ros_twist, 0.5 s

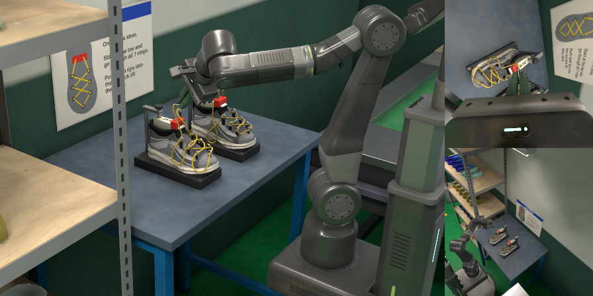R 451 125 225, 60 -14 -79, 76 -23 61, 4. Base. Camera -530 1361 859, 51 -74 -44, -82 -58 3

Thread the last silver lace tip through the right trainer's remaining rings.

twist: {linear: {x: 0.039, y: 0.103, z: 0.261}, angular: {x: 0.45, y: 0.14, z: -0.32}}
gripper: {position: 0.000}
cmd_vel: {linear: {x: 0.000, y: 0.000}, angular: {z: 0.000}}
